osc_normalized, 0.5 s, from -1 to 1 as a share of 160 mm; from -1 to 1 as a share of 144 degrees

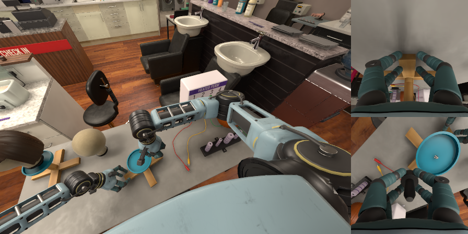R 331 -12 197, -1 -1 -100, 57 82 -2, 12, tips 19 -14 130, 19 15 131, -19 15 131, -19 -14 131. L 328 177 26, 7 -43 -90, 98 18 -1, 28, tips 18 22 131, 19 -22 131, -19 -23 131, -19 23 131. Base. Camera 120 -28 709, 55 -23 -80, -38 -92 0

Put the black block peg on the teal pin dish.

[0.058, 0.371, -0.105, 0.001, -0.001, 0.113, 0.99, 0.000, 0.000, 0.000, 0.000, 0.000, 0.000, 0.000, 0.000, 0.000, 0.000, 0.000, 0.000, 0.000, 0.003, 0.000, 0.000, 0.000, 0.000, 0.49, 0.000, 0.000, 0.000, 0.000, 0.000, 0.000, 0.000, 0.000, 0.000, 0.000, 0.000, 0.000, 0.000, 0.000, 0.000]
